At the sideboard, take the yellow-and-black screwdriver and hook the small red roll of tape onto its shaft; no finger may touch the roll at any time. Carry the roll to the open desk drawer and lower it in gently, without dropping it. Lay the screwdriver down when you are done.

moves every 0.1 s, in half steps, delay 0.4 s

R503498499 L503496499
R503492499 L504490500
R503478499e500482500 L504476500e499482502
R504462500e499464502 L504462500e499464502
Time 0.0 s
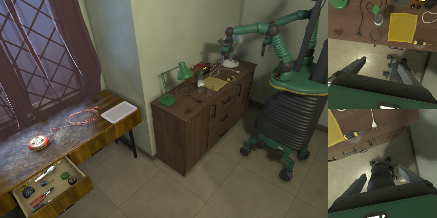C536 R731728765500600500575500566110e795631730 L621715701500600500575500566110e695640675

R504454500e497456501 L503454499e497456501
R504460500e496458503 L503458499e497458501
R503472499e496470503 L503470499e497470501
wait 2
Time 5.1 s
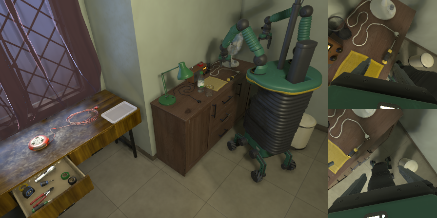C536 R724718770500600500595500532110e770621714 L641759769527589537587494451078e645636701

L519558503505508498496
L509542500
L504524500502500501500
L503510499
hold
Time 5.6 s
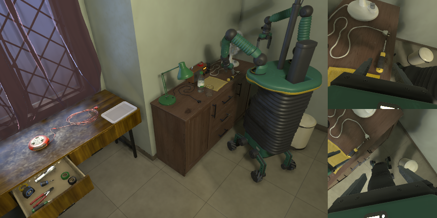C536 R724718770500600500595500532110e770621714 L653779773539582541574499432070e625656704

hold
L501496498
hold
hold
L501494498
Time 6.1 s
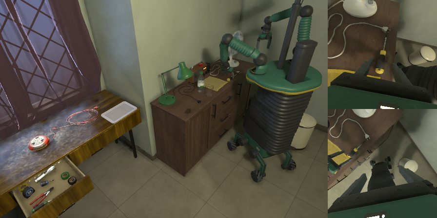C536 R724718770500600500595500532110e770621714 L654786773539582542573500431066e620663704

hold
L504494497
L504496497
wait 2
L504504502
L507512504
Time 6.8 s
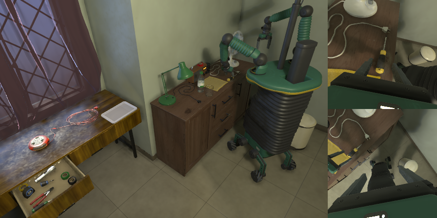C536 R724718770500600500595500532110e770621714 L654785773539582542573500431066e621662704

L510524510
L513534514
L512536511
L508532507500500500500
L506528501
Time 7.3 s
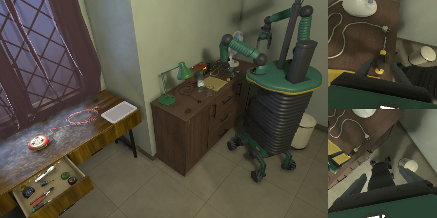C536 R724718770500600500595500532110e770621714 L655787774539582542573500431066e620664705

L503522499
L501514498
L501506498
hold
L503498499
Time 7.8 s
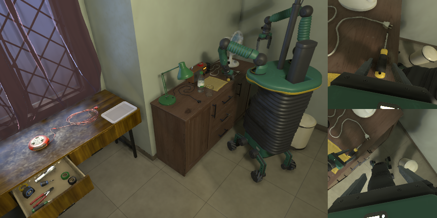C536 R724718770500600500595500532110e770621714 L657797776540582542573500431066e617674708

L503498499500500500460
L502496501500500500460
L503496499500500500460
hold
hold
L501496498499500502460
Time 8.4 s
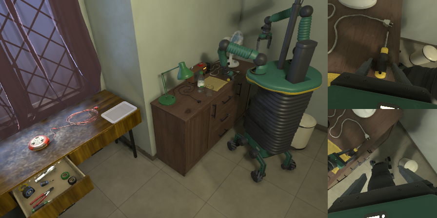C536 R724718770500600500595500532110e770621714 L657799776540582542573500431066e616677708

L501496498499500502464
hold
hold
hold
L503488499
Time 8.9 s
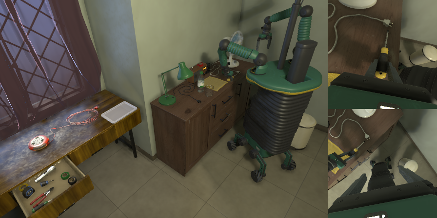C536 R724718770500600500595500532110e770621714 L657799776539582541573500431033e617676709

L503478499
L501458498
L499440497500498500500
L491424495498492499500
L483416489496486500500e543412485
L473412483492478502500
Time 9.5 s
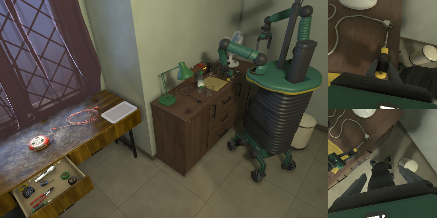C536 R724718770500600500595500532110e770621714 L657797776539582541573500431033e617674709

L466414479488472505500
L463416475486468504500
L461416476486466504500
L461416476486466504500
L459414475486466504500
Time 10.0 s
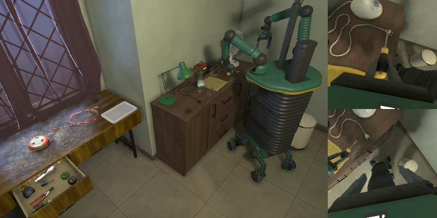C536 R724718770500600500595500532110e770621714 L652778774534584542580499440033e627653704

L460414473486466504500
L458414472485468506500
L458416472485468506500
L458418472486466504500
L461424476486470504500
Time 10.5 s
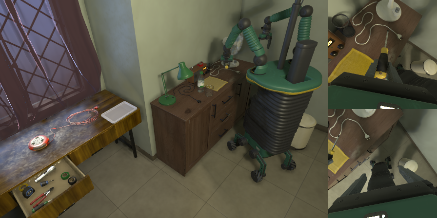C536 R724718770500600500595500532110e770621714 L641756768517590540594496467033e652631699

L468436480488474505500
L476454485492482502500
L487472491495490502500
L494486494
L499494497499498502500
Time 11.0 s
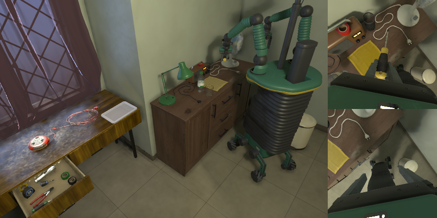C536 R724718770500600500595500532110e770621714 L631734761503595531600498497033e669623690

hold
L503496499
hold
L499496502500496500500
L494496503498492499500
